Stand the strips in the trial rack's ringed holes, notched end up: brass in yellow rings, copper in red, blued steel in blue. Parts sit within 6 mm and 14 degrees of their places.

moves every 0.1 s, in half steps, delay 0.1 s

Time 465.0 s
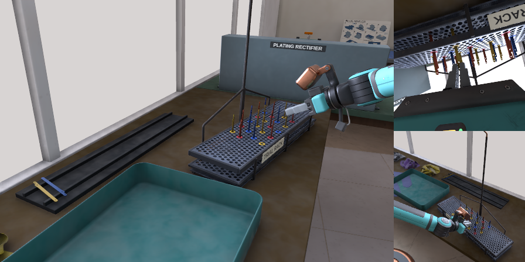C523 R575578476431550553438498421005

hold
R500498497500500500510
R500498497500500500508
hold
hold
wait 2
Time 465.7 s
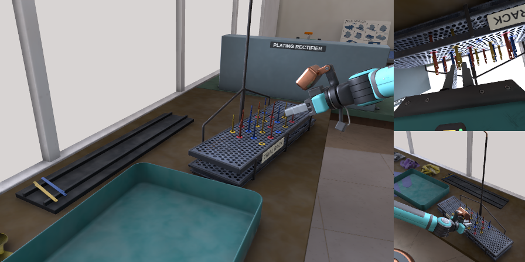C523 R575578476431550553438498421013

R500480497
R498464497502498499500
R485448491503494495500
R465444482508486491500
R430448465517474482500
R396454447525462474500
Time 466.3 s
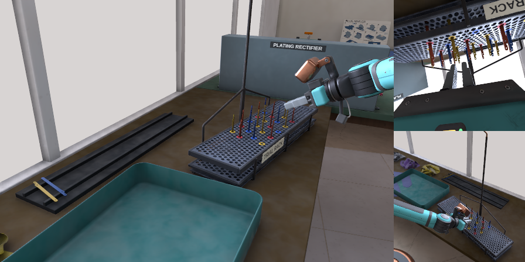C523 R572571475431551552441501419013

R370466433532450466500
R356478425537444464500
R350488423538440463500
R347496420537438464500
R346504421538438464500
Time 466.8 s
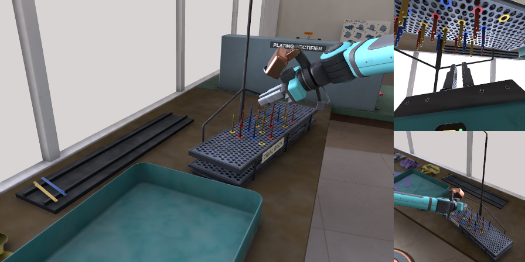C523 R547565462428557540474531408013

R348510421536436463500
R349516420538436463500
R350520422538434464500
R350526422537432464500
R350528424535430463500
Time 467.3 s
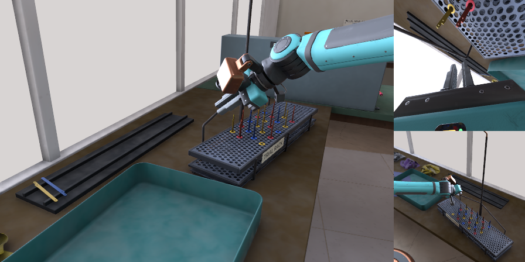C523 R515567446431568524526555421013

R351530423535430461500
R352532425537430462500
R352534425535428464500
R355534429533428463500
R355536430532426463500
